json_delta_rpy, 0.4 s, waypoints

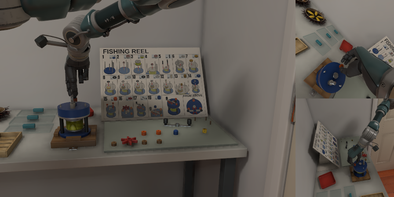R 540 -210 144, 0 0 -100, 97 23 0, 14, tips 15 32 125, 24 62 126, 6 61 126, -10 40 66, -22 39 59. Base. Camera -369 -321 361, 96 -14 -26, -14 -99 1

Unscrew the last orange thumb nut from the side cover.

{"arm": {"position": {"x": 0.8, "y": -0.5, "z": 0.5}, "rotation": {"roll": 0.1, "pitch": 0.1, "yaw": -20.5}, "grip": 0.00, "thumb": {"thumb_x": 1.0, "thumb_y": 13.0, "thumb_z": -4.0}, "index": {"index_x": -1.0, "index_y": -7.0, "index_z": -2.0}, "middle": {"middle_x": 0.0, "middle_y": -6.0, "middle_z": -3.0}, "ring": {"ring_x": -0.1, "ring_y": 0.7, "ring_z": -0.6}, "little": {"little_x": 0.2, "little_y": 0.0, "little_z": 0.0}}, "base": {"forward": -0.1, "left": 0.0, "turn_left": 0.0}}
